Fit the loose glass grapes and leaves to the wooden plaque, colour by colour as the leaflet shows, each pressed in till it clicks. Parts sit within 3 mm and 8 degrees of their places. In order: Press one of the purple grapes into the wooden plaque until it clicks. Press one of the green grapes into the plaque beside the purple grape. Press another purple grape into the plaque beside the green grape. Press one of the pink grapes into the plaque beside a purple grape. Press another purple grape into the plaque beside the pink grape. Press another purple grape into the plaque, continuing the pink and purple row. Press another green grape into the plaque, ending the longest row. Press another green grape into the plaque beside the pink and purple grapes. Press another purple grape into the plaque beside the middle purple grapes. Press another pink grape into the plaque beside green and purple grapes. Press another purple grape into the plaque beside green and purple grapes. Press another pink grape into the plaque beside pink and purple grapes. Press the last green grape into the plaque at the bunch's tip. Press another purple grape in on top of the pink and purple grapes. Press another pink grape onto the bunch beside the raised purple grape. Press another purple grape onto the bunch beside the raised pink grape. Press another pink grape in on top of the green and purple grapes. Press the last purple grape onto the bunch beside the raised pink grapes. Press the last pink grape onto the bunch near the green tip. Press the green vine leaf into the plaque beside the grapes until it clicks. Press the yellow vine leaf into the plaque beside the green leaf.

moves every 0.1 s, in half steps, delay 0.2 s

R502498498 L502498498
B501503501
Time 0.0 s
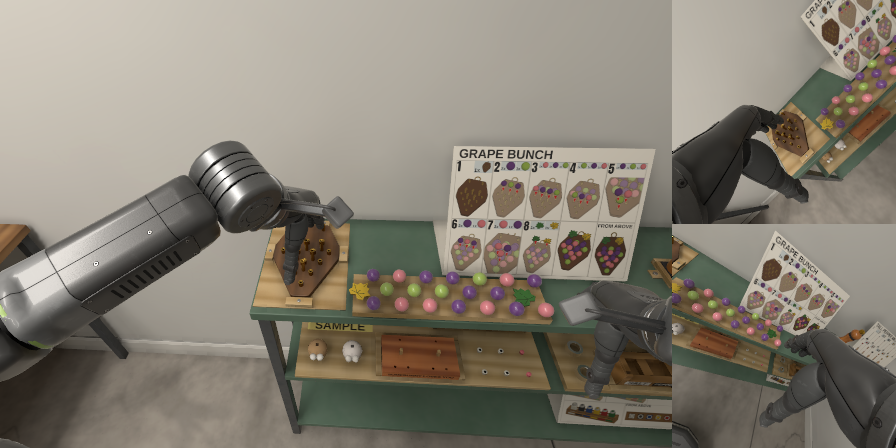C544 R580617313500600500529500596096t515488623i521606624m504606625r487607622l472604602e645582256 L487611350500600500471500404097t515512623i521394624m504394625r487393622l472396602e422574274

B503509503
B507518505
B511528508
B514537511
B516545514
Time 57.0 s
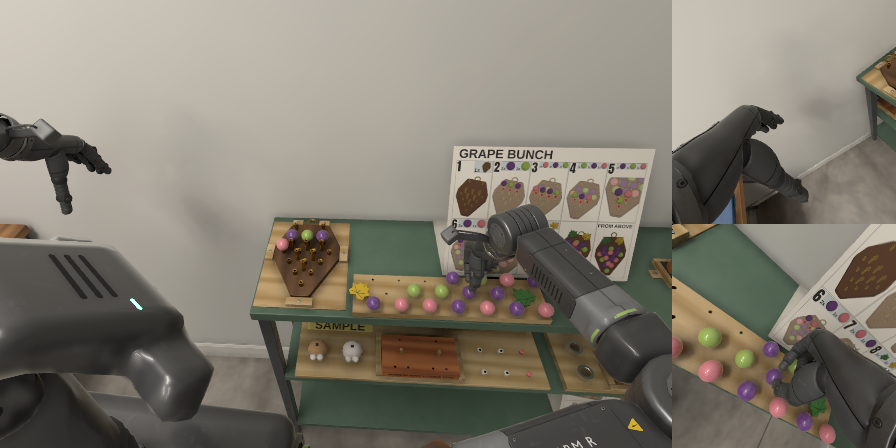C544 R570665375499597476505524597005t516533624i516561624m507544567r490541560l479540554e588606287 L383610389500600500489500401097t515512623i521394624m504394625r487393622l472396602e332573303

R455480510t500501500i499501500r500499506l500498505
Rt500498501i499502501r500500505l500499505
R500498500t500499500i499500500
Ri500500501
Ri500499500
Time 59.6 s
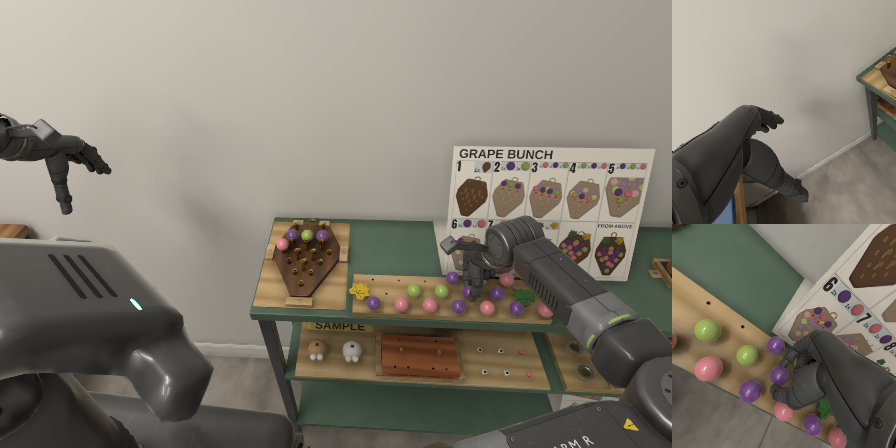C544 R571673374499597476505524597015t515525624i515567625m506543573r490540565l479539559e588608287 L383610389500600500489500401097t515512623i521394624m504394625r487393622l472396602e332573303

Rt500506499m500500497r500500497l500500498
R499492498t501506499m500500497l500500498
R499482498m500500497r499501498l500501498
R497470500
R496464501e496488498
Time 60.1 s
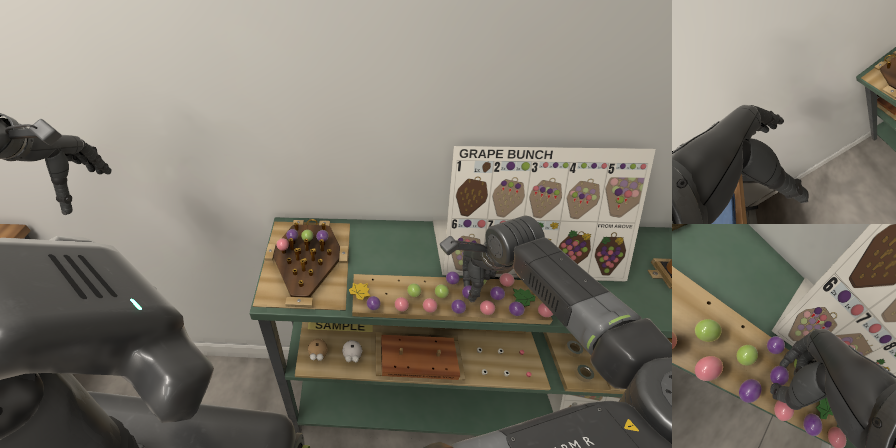C544 R571672374499597476505524597014t515526624i515567625m506543568r491540561l479539555e588609287 L383610389500600500489500401097t515512623i521394624m504394625r487393622l472396602e332573303

R484458503e497484505
R467452508e493478514
R441450514
R415454521
R395464525
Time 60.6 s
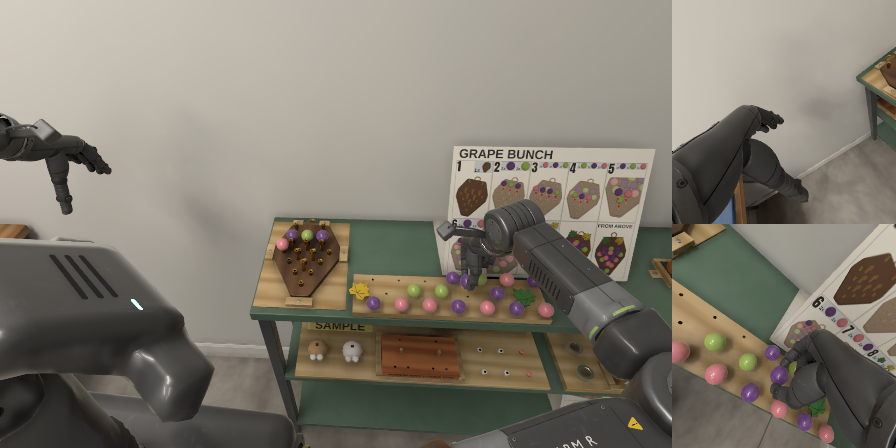C544 R567663375499597476505524597014t515526624i515567625m506543566r490541560l479540554e588606287 L383610389500600500489500401097t515512623i521394624m504394625r487393622l472396602e332573303

R383476527e471466562
R380488527e465466567
R383492527e461468568
R383494527e454476575
R383492530e446474576
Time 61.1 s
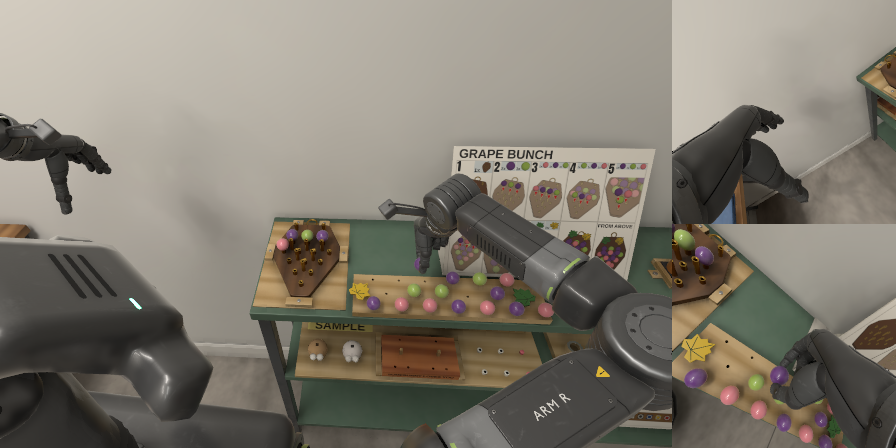C544 R541657382499597476505524597014t515526624i515567625m506543566r490541560l479540554e582598300 L383610389500600500489500401097t515512623i521394624m504394625r487393622l472396602e332573303

R384494531e439476576
R385494536e434480576
R388496539e425482575
R389496543
R389496546
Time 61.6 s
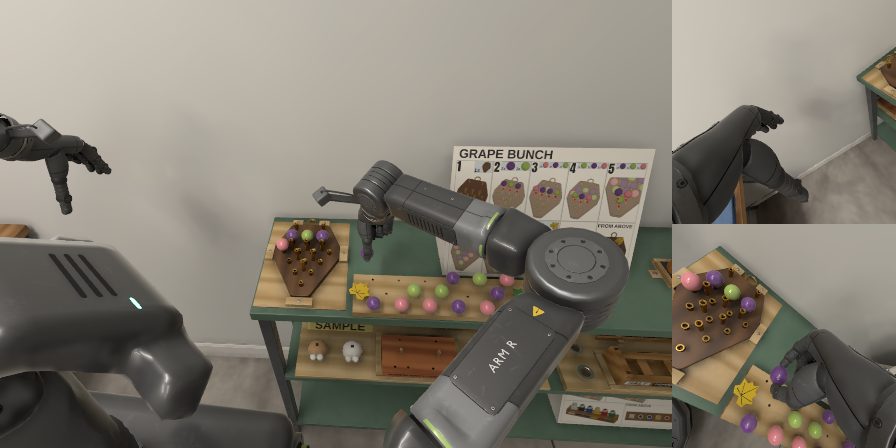C544 R513656390499597475505525597014t515526624i515567625m506543566r490541560l479540554e568592319 L382610389500600500489500401097t515512623i521394624m504394625r487393622l472396602e332573303

R393496548
R396498548501502502500e405498558
R397500549
R412506542
R438512530
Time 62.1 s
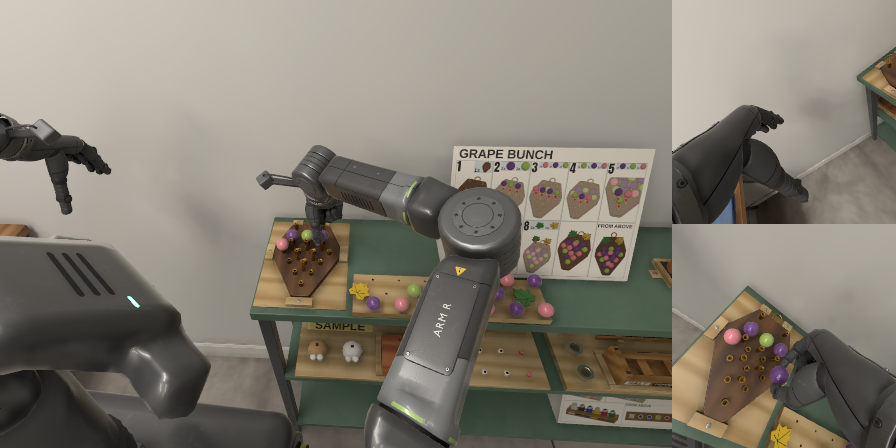C544 R486656402499597475506525597014t515526624i515567625m506543566r490541560l479540554e547591336 L382611389500600500489500401097t515512623i521394624m504394625r487393622l472396602e332573303

R466512516
hold
hold
hold
hold
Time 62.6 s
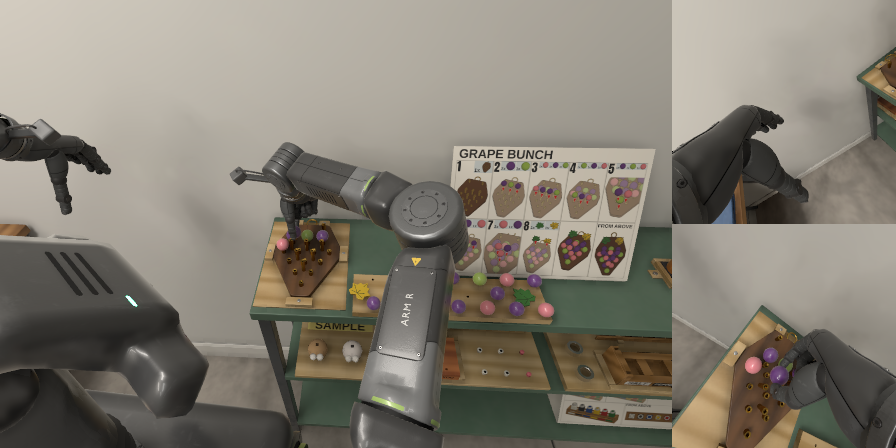C544 R474658408498597475506525597014t515526624i515567625m506543566r490541560l479540554e533593343 L382611389500600500489500401097t515512623i521394624m504394625r487393622l472396602e332573303

hold
hold
R503498497
R505498496
hold
hold
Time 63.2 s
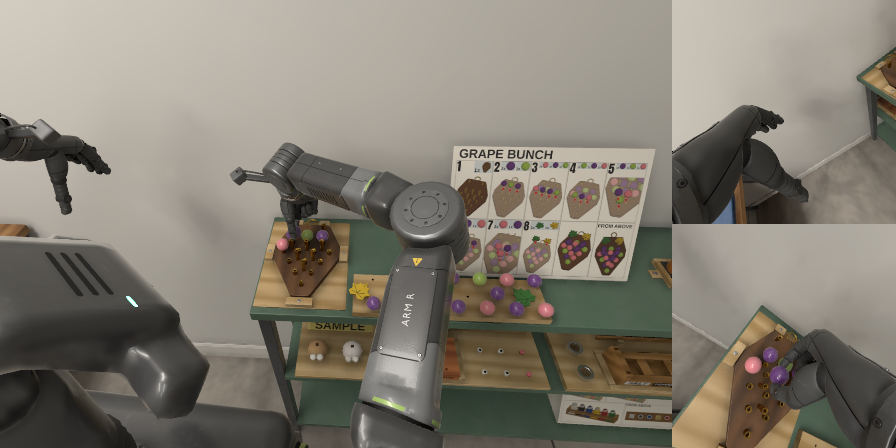C544 R474658408498597476506524597014t515526624i515567625m506543566r490541560l479540554e533593343 L382611389500600500489500401097t515512623i521394624m504394625r487393622l472396602e332573303

hold
R503518500
R504538499
R504544499
R503532497
R502522499
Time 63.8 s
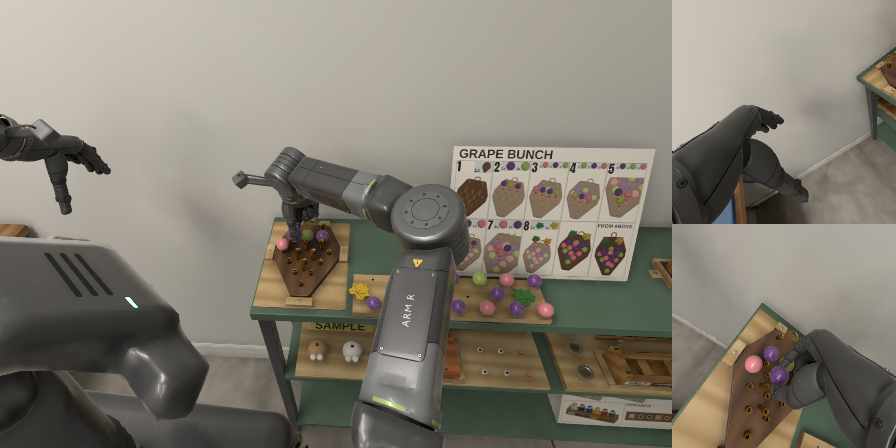C544 R475662408498597476506525597014t515526624i515567625m506543566r490541560l479540554e533595343 L382611389500600500489500401097t515512623i521394624m504394625r487393622l472396602e332573303

R503514497
R502506499e496498501
hold
hold
hold
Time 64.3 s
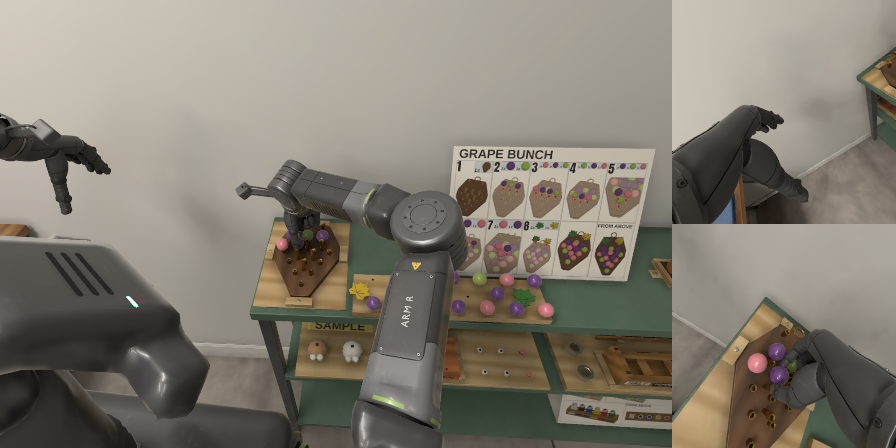C544 R475667408498597476506524597014t515526624i515567625m506543566r490541560l479540554e533598344 L382611389500600500489500401097t515512623i521394624m504394625r487393622l472396602e332573303

Rt500503500i500498500
Rt500501500i500501500
Rt500499500
Rt500498500i500501500
Rt500497500i500502500
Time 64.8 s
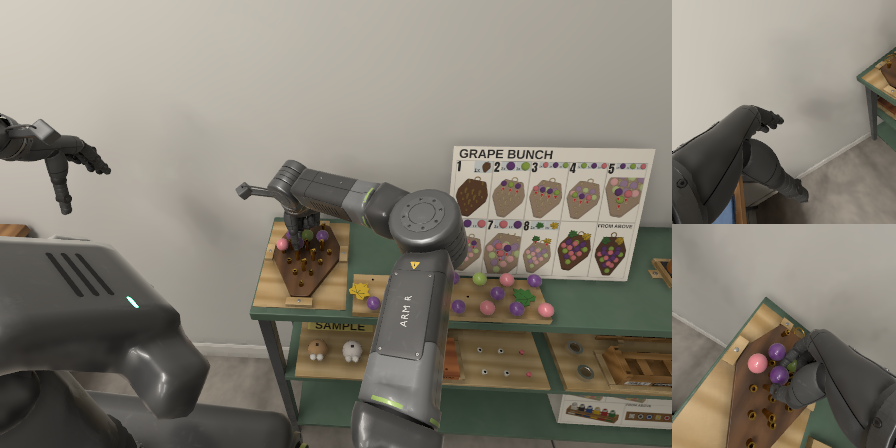C544 R475667408498597476506524597015t515526625i515568625m506543566r490541560l479540554e533598344 L382611389500600500489500401097t515512623i521394624m504394625r487393622l472396602e332573303

Ri500503500
hold
Ri500503500
Ri500503500
hold
R502494499502500499500i500504501
R501484502504500499500
R501476502507500499500
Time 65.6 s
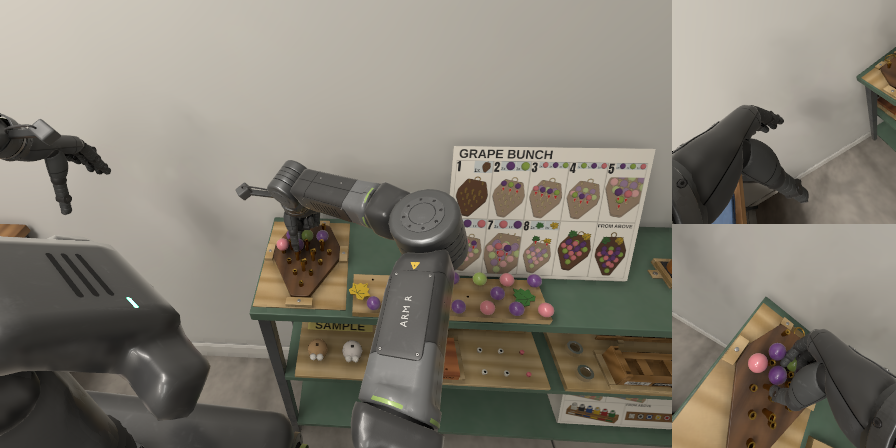C544 R475668408498597476506524597019t515523625i515569625m506543566r490541560l479540554e533598344 L382611389500600500489500401097t515512623i521394624m504394625r487393622l472396602e332573303

R503474500511500501500i500503500
R502480496513500499500t500507500i500494500m500500508r500499506l500499505
R502486496513500499500t500512500i500487500
R500494494510500499500t500512500
R502498493510500499500t500505500i500493500
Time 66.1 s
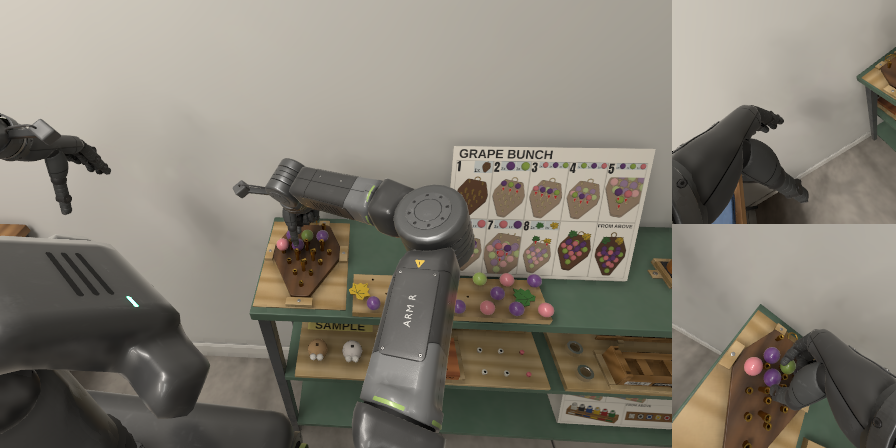C544 R475663408499599483506517598016t515526625i515570626m506543571r490540563l479539557e534595342 L382611389500600500489500401097t515512623i521394624m504394625r487393622l472396602e332573303

R503500495508500501500t501503499i501495499
R502504496t501512496i502486496m500500498r500500498l501500499
R502508499t500503499i500495499m500501500r500500501l501500500
R500514497t500508497i501492497m500500498r500500499l500500499
R502520499t499495502i499506502m500500501r500500501l500500501
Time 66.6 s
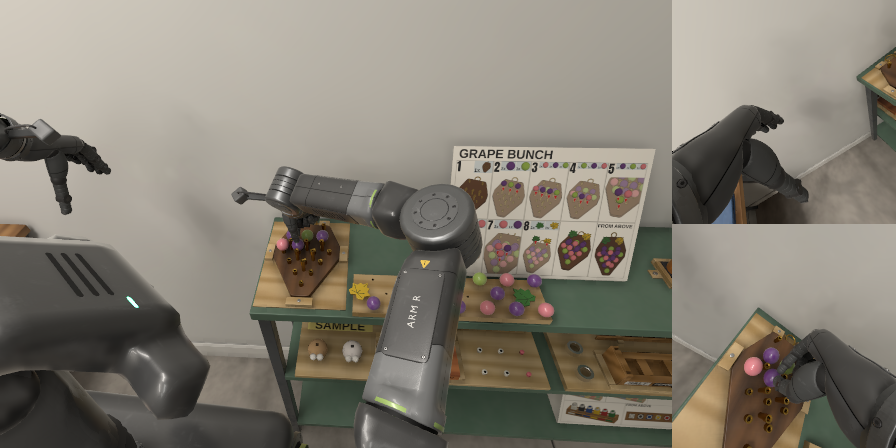C544 R475664408499599489506511599000t516540623i517553624m506543573r490540565l479539559e536594341 L382611389500600500489500401097t515512623i521394624m504394625r487393622l472396602e332573303

R502526496
R503532495t500495502i499507502e495508504
Re494508505
Rt501497501i499504501
Rt502497501
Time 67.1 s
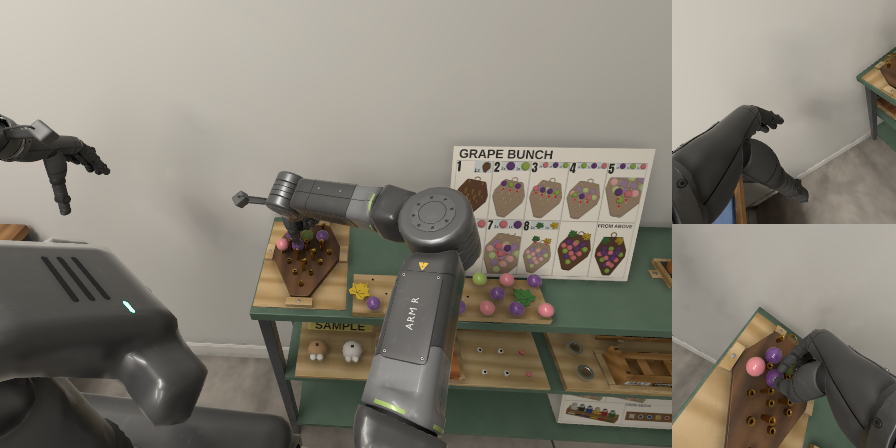C544 R475665408499600491506509599000t514536624i516558625m506543574r490540566l479539560e536595342 L382610389500600500489500401097t515512623i521394624m504394625r487393622l472396602e332573303

hold
R505522496499500498500t502494502i499504500
R505506496t502492501i499505499
R505486496t503492501
R512468495t502487501i500506500
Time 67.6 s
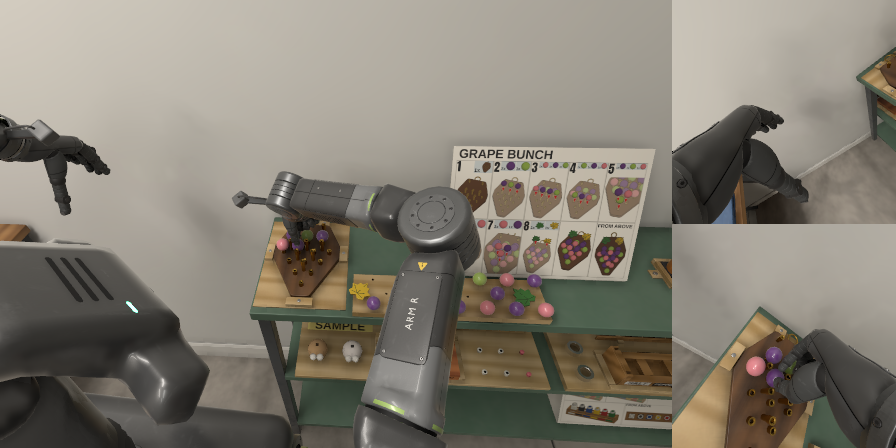C544 R475666408499600490506510599002t514536624i515562626m506544574r490540566l479539560e536595342 L382610389500600500489500401097t515512623i521394624m504394625r487393622l472396602e332573303

R525454489t500488500i500510500
R556464470500500500500t499493499i500508500e550474470
R587480454497500500500e575478456
R607492447496500501500i500501500
R612498446496500501500
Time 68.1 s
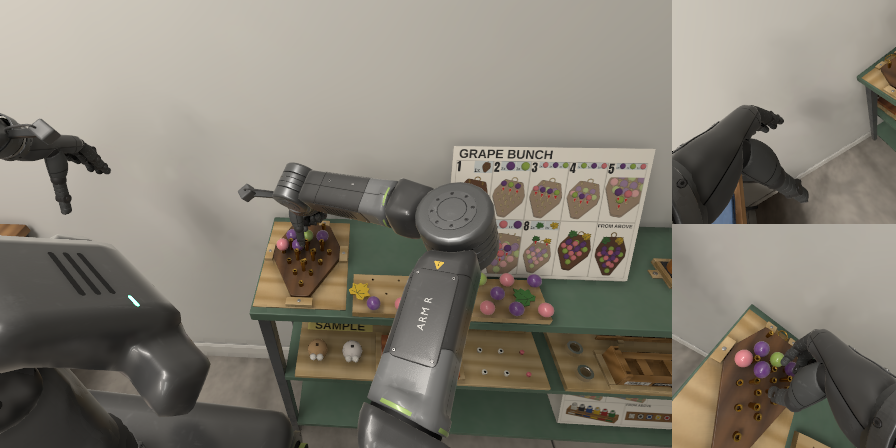C544 R482659405500599490506510599023t516520624i515573625m506544574r490540566l479539560e541591339 L382610389501600500489500401097t515512623i521394624m504394625r487393622l472396602e332573303

R610498447494500500500t499500500
R607496447494500500500e583502428
R607496447494498500500
R609496445494498500500
R610498447493500501500
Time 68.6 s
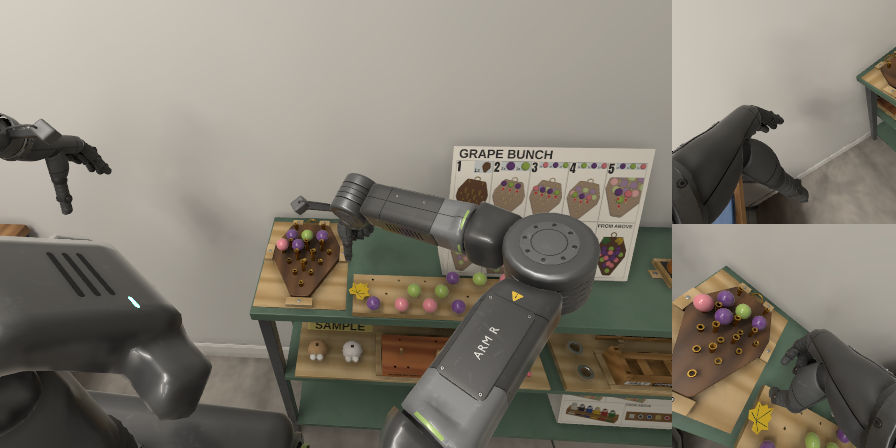C544 R508659392499599486506514599023t515520624i515573625m506543574r490540566l479539560e563591324 L382611389500600500489500401097t515512623i521394624m504394625r487393622l472396602e332573303

R609498448493500501500e560518416
R609498448494500500500
R607496447494498500500
R607496447494500500500
R606498448494500500500
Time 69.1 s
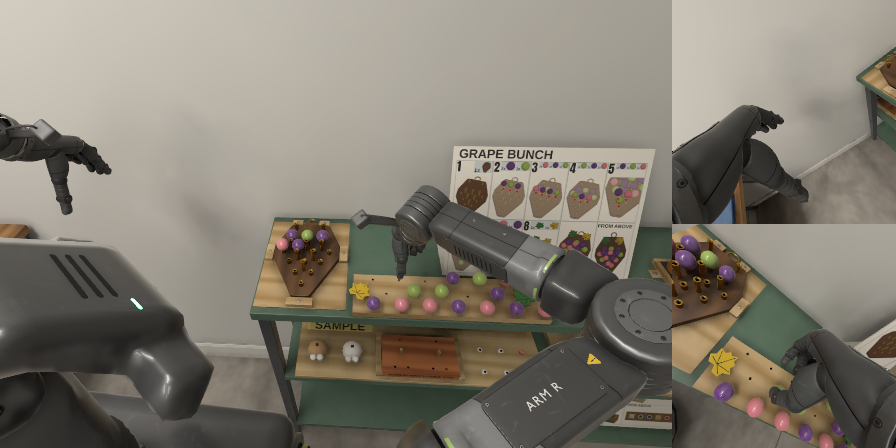C544 R535658379499598482505518598023t515520624i515573625m506543574r490540566l479539560e580595303 L382611389500600500489500401097t515512623i521394624m504394625r487393622l472396602e332573303

R606504448494500500500
R598512452494500500500
R573522466494500500500
R541528480e505510475
R516522491
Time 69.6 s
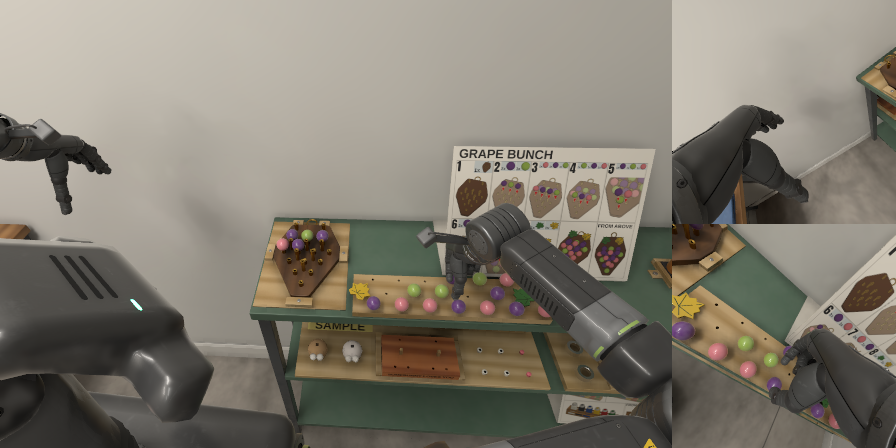C544 R560660366498597477505523597023t515520624i515573625m506543574r490540566l479539560e589605282 L383610389500600500489500401097t515512623i521394624m504394625r487393622l472396602e332573303

hold
R500500500
hold
hold
hold
hold
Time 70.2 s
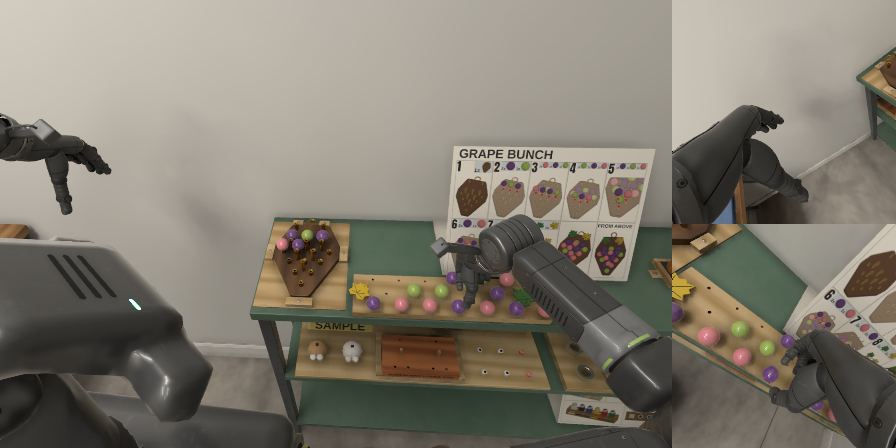C544 R564663365499597476505524597023t515520624i515573625m506543574r490540566l479539560e590607279 L383610389500600500489500401097t515512623i521394624m504394625r487393622l472396602e332573303

R497498500
R496498501
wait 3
R502520499
R502540499
R502548499
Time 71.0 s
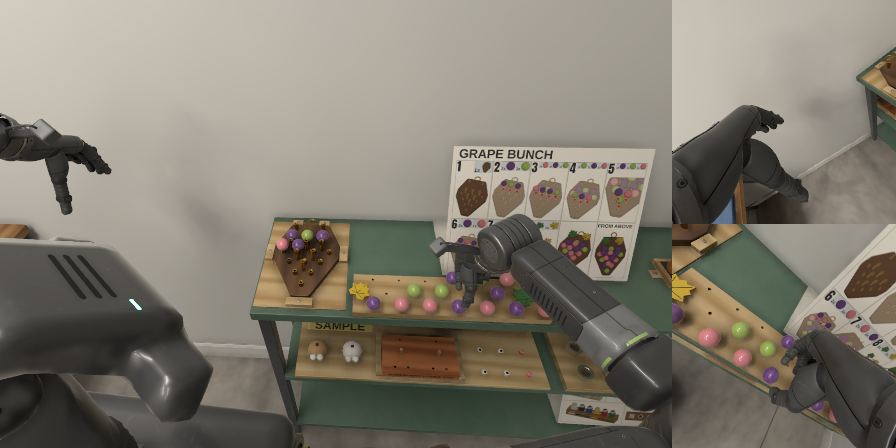C544 R563663365499597476505524597023t515520624i515573625m506543574r490540566l479539560e589606279 L383610389500600500489500401097t515512623i521394624m504394625r487393622l472396602e332573303

R500538500t500502500i500497500
R500524500t500508500i500492500
Rt500511500i500489500
Rt500501500i500498499
Rt501504499i501495498m500500498r500500498l500500498
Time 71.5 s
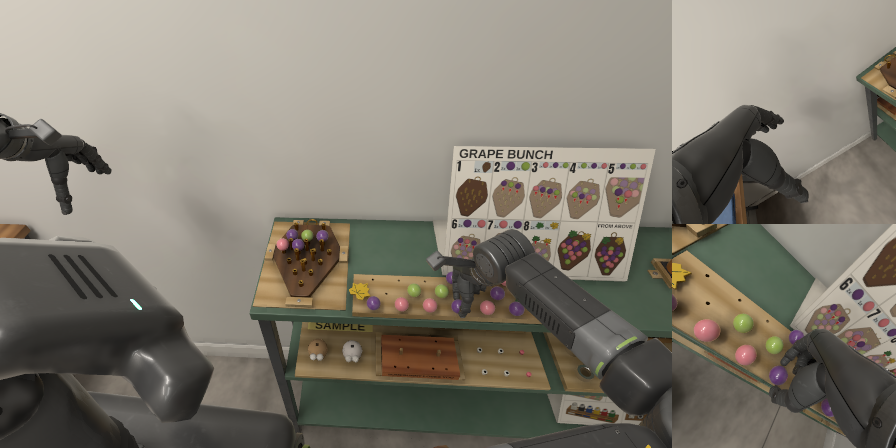C544 R564673365499597476505524597019t515523624i515570626m506543574r490540566l479539560e590608280 L383610389500600500489500401097t515512623i521394624m504394625r487393622l472396602e332573303

Rm500500497r500500497
Rt500506499i500495499m500500497l501500497
Rm500500497r500500497
R497492500m500500497r500500497l501501498
R497482500m500500497l500501498
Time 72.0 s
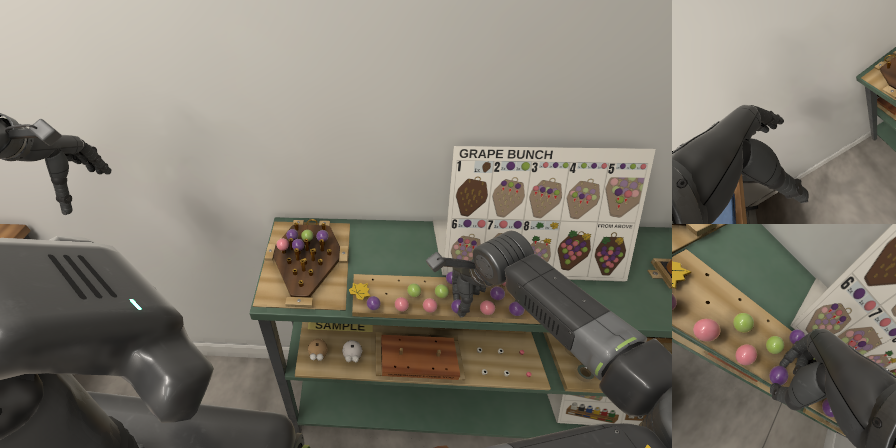C544 R564673365499597476505524597015t515525624i516567625m506544571r490540563l478539557e590608280 L383610389500600500489500401097t515512623i521394624m504394625r487393622l472396602e332573303

R498472501
R497466503m500501498r500501498l500501498
R488458508
R472450519
R450450530
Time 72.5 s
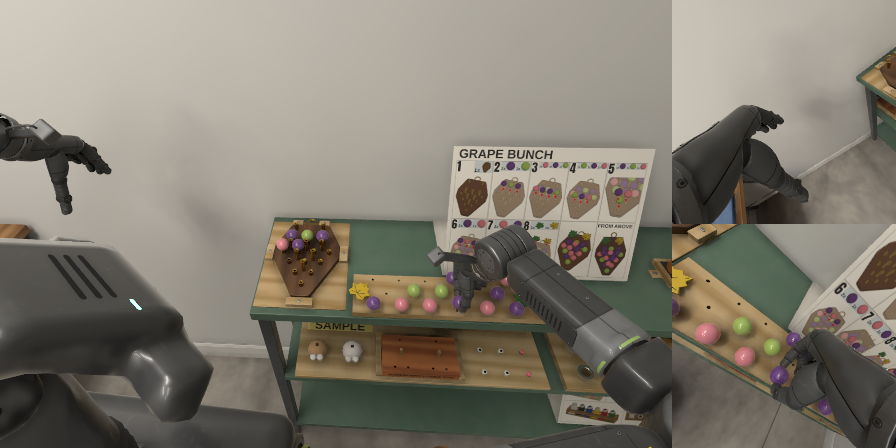C544 R563669365499597476505524597015t515526624i515567625m506544568r490540560l479540554e590608279 L383610389500600500489500401097t515512623i521394624m504394625r487393622l472396602e332573303

R425454541
R406464547
R393478548
R389488546e457462588
R388492544e448458587
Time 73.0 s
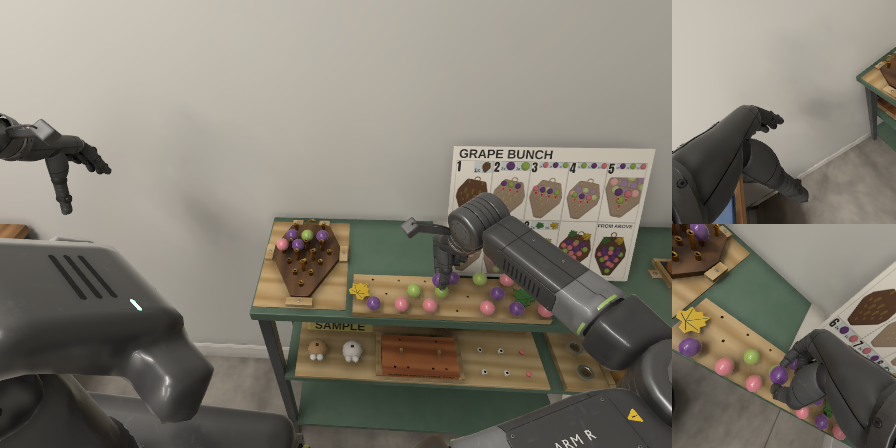C544 R550658373499597476505524597015t515526624i515567625m506545567r490541559l478541554e586601291 L383610389500600500489500401097t515512623i521394624m504394625r487393622l472396602e332573303

R390492545
R393492548
R393494550
R394494552500502500500
R398496554e418482576
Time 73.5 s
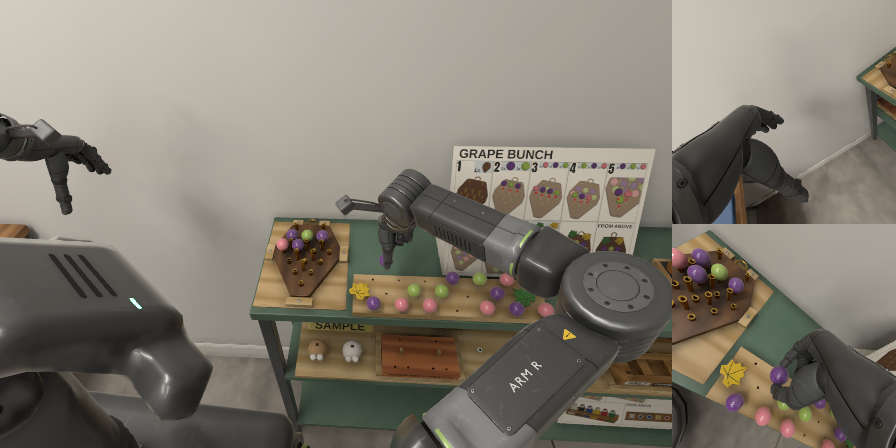C544 R523656385499597476505524597015t515526624i515567625m506545567r490541559l478541554e573592312 L382610389500600500489500401097t515512623i521394624m504394625r487393622l472396602e332573303

R398496557
R401498557
R404500557
R420504551
R444510536
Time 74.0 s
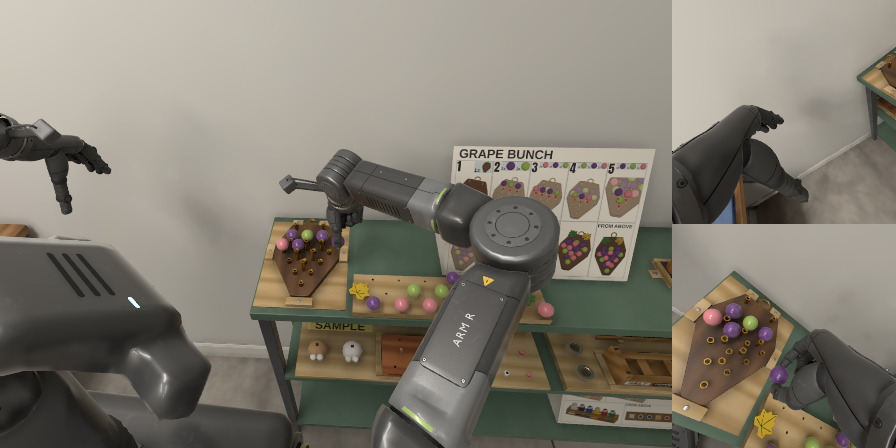C544 R497656399499597475506525597015t515526624i515567625m506545567r490541559l478541554e553590332 L382611389500600500489500401097t515512623i521394624m504394625r487393622l472396602e332573303

R469512519
R490506506
Re496498501
hold
hold
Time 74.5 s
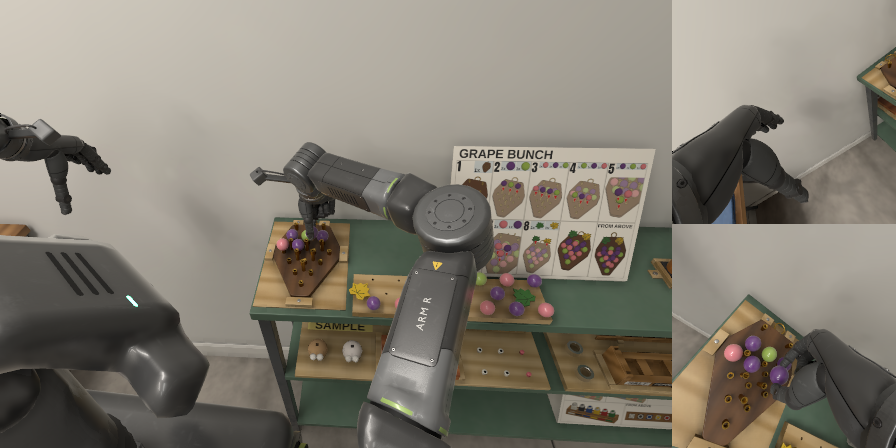C544 R484658407499597475506525597015t515526624i515567625m506545567r490541559l478541554e540593340 L382611389500600500489500401097t515512623i521394624m504394625r487393622l472396602e332573303

R502520499
R502538499
R503544497
R502532499
R503522497
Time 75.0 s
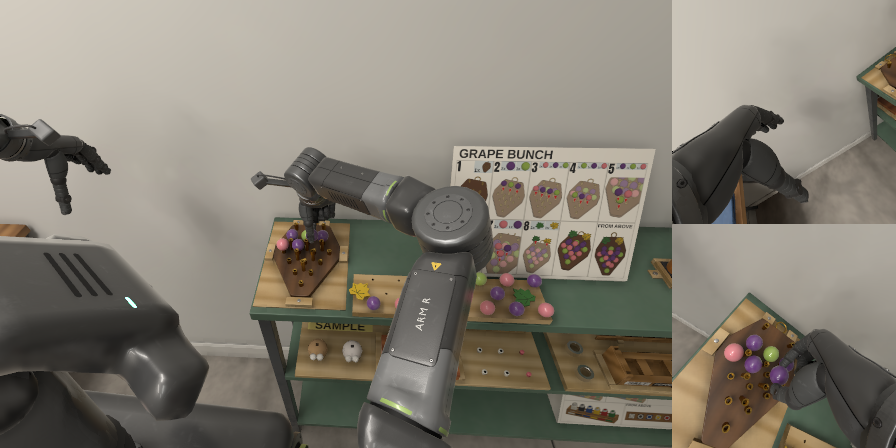C544 R484662407499597475506525597015t515526624i515567625m506545567r490541559l478541553e540594340 L382611389500600500489500401097t515512623i521394624m504394625r487393622l472396602e332573303

R500514497
hold
hold
hold
hold
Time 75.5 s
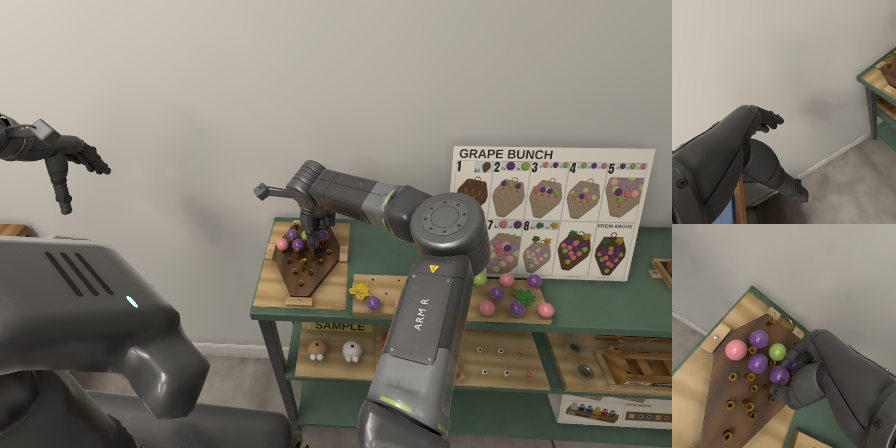C544 R484667407499597476506524597015t515526624i515567625m506545567r490541559l478541553e540597341 L382611389500600500489500401097t515512623i521394624m504394625r487393622l472396602e332573303

Ri501496500r500501500
R503498497t500504499i500497500e500492497
Rm500499501r500500501l500499501
Rt500503499
R503498497i501496499
hold
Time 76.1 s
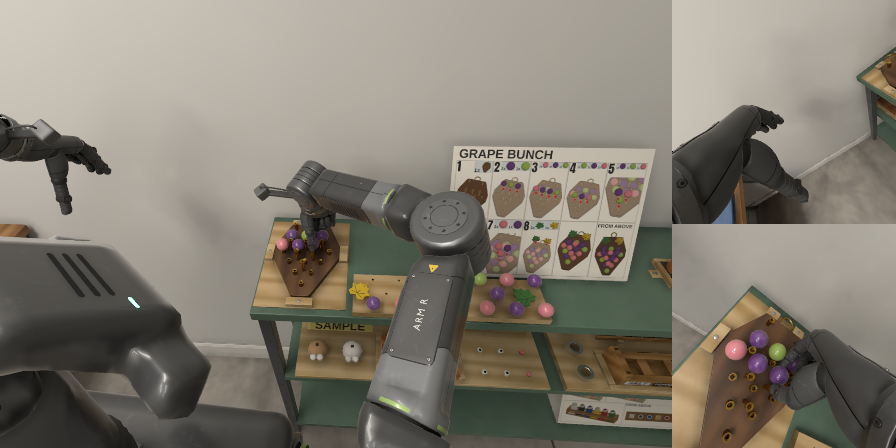C544 R484667407499597476506524597015t515526624i515567626m506544567r490541559l478541554e540596341 L382611389500600500489500401097t515512623i521394624m504394625r487393622l472396602e332573303

hold
Rt500502500i500498500
Rt500501500i499500500
Rt500499500i500501500
Rt500498500i500502500
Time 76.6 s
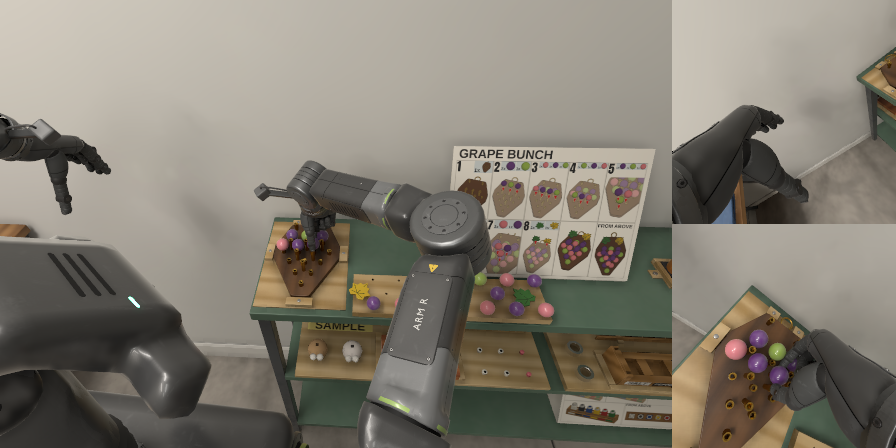C544 R485668407499597476506524597015t515525624i515567625m506544568r490541560l478540554e540596341 L382611389500600500489500401097t515512623i521394624m504394625r487393622l472396602e332573303

Rt500497500i500503500
Rt500498500
Rt500499500i499503500
Ri499503500
R502494499i499504500
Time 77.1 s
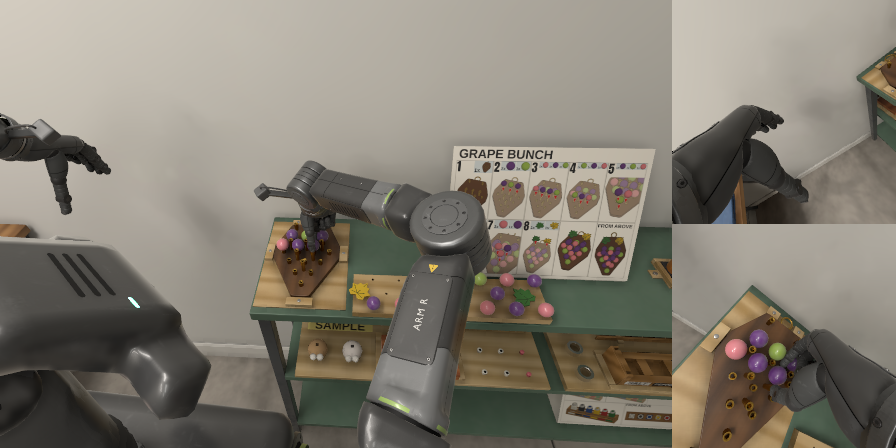C544 R485668407499597476506524597018t514523624i515569625m506544568r490541560l478540554e540596341 L382611389500600500489500401097t515512623i521394624m504394625r487393622l472396602e332573303

R501486502503502500500
R503478503507502499500i500504500
R503474500513500499500
R502480496513500499500t500505500i500494500m500500507r500499506l501499505
R500486494513500499500t501511500i501489500
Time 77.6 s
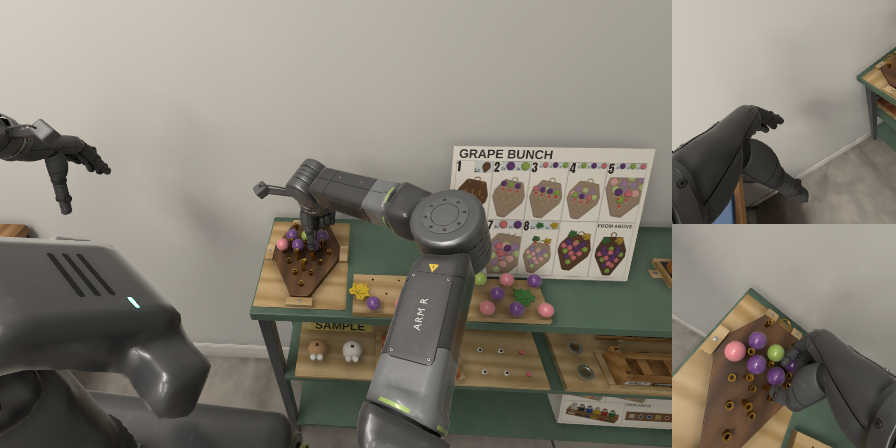C544 R484666407499597477507523597020t514523624i515572625m506544568r490541560l478540554e540595340 L382611389500600500489500401097t515512623i521394624m504394625r487393622l472396602e332573303

R500494494511500501500t501511500i501488500
R500498494511500501500t501503499i501496499l500500501
R500500494508500501500t501514496i502484495m500500498r500501498l500500499
R502502496t500501500i500497500m499500500r499500500l500500501
R503508497i499500501r500500501l500500501
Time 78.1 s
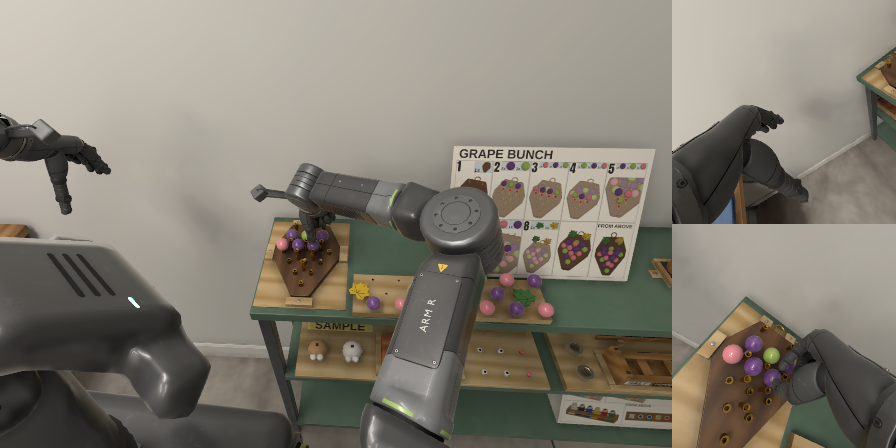C544 R485663407499599488507512599005t515533624i516562625m506543574r490540566l479539559e543593338 L382611389500600500489500401097t515512623i521394624m504394625r487393622l472396602e332573303

R503514497i499505502m500500501l500500501
R502520499t501514496i502487495m500500498r500500499l500500498
R500524497t500500501i500502501m501500500r499500500l501500500
R502526496t500505499i500497499r500500499l500500499
Rm500500499r500500499
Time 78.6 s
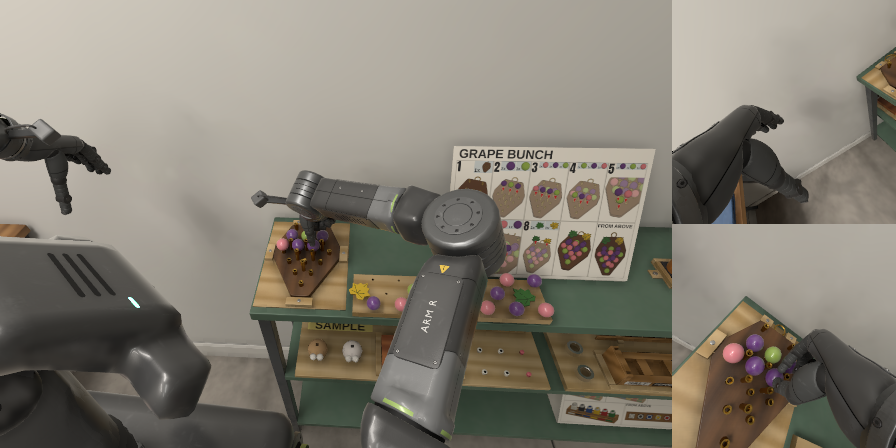C544 R485665407499599490507510599000t515535624i516557624m506544574r490540566l479539559e543594339 L382611389500600500489500401097t515512623i521394624m504394625r487393622l472396602e332573303

Ri501495498m500500497r500501498l500501498
Rr500501498
R502524496m500500498r500501498l501501498
R502520496t501504499i501497499r500500499
R502506496t500501500i500499500m500500501r500499500l500499500e497496503
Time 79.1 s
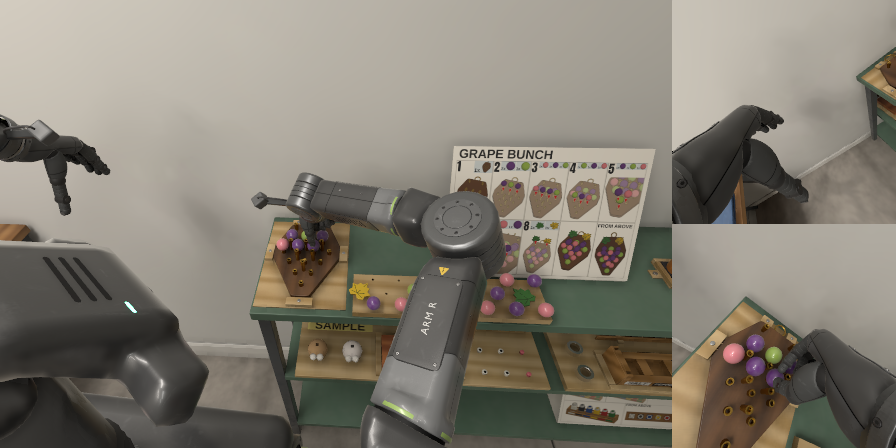C544 R484666407499600491507509599001t515535624i516558624m507544571r490541563l479540557e543594339 L382611389500600500489500401097t515512623i521394624m504394625r487393622l472396602e332573303

R505488496t500499500i500501500m500500501r500500501l500499501e497486497
R511470491t500498500i500501500r500500501
R525458481t500497500i500502500l500500501
R555464460502500499500t500492501i499508501m500500501r500500501l500500501
R585480442504500499500t500488501i499513501m500500502r500500502l500500501
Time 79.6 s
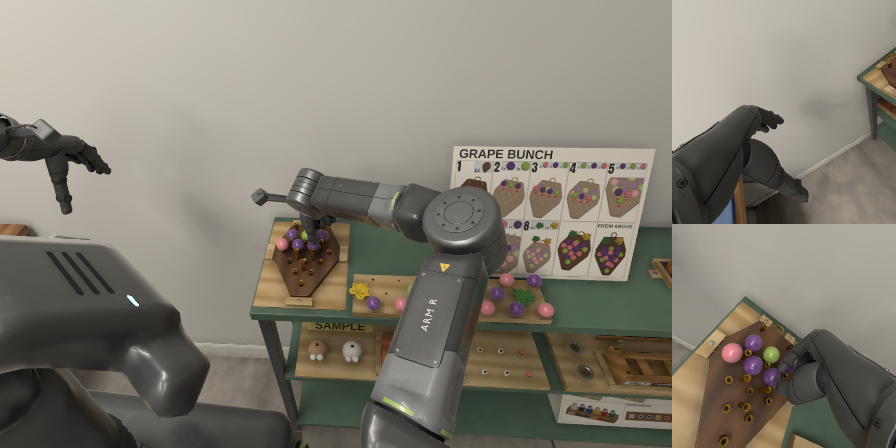C544 R485663407499599489506511599002t515534624i516559624m507544572r490541564l479539558e543592338 L382611390501600500489500401097t515512623i521394624m504394625r487393622l472396602e332573303

R604494434l500500501e594492429
R608498433506498500500e598500418
R607498434i500503500l501500501e593508412
R607498437506498500500t501498500e586516407
R609500437504500499500e582526400
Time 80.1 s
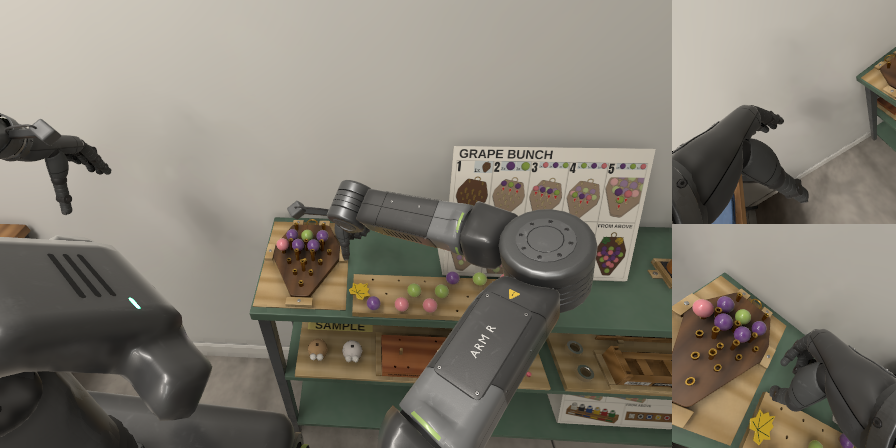C544 R507659393500600493506507600021t514522625i515572625m507544574r490541566l478539559e562590324 L382610389500600500489500401097t515512623i521394624m504394625r487393622l472396602e332573303

R609498440506500500500e574530393
R610506444504500499500
R603512451504498499500
R576524463504498499500e536554426
R544530478e523546453
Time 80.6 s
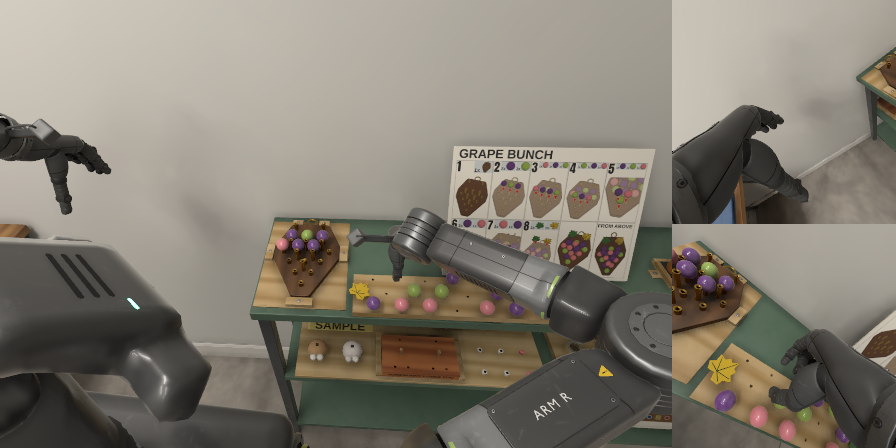C544 R533660379500600498505502600023t515521625i515573625m507544574r490541566l479539559e582596299 L382610389500600500489500401097t515512623i521394624m504394625r487393622l472396602e332573303

R519522491502500499500e510524481
hold
hold
R499500498
hold
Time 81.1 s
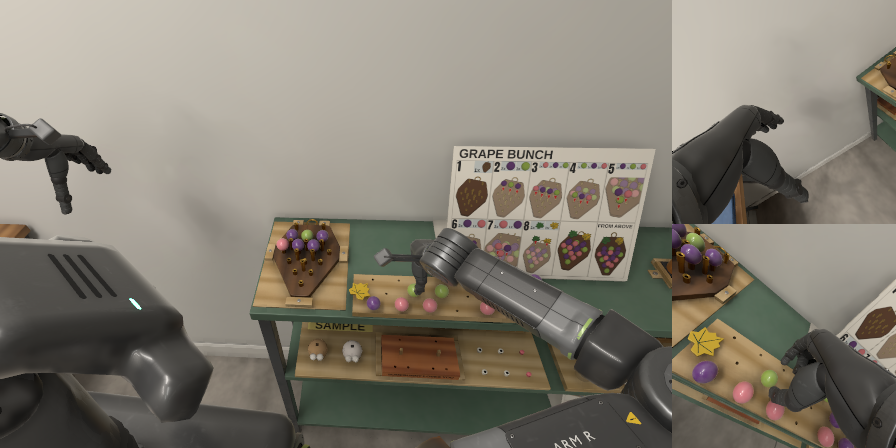C544 R542665375500600500505500600023t515521625i515573625m507544574r490541566l479539559e587604288 L383610389500600500489500401097t515512623i521394624m504394625r487393622l472396602e332573303

hold
R500516500
R498530501
R497540500
R499532498t500504500i500497500
R502522499t500510500i500492500
